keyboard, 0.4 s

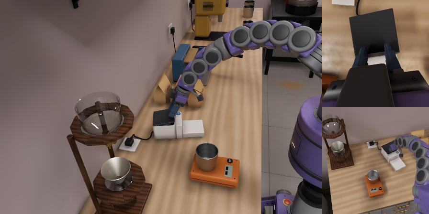R -12 769 1004, -44 90 1, 3 0 100, 40. Base. Camera 898, -5 59 80, 100 8 0

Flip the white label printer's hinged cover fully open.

> a23 r38 w1 x3
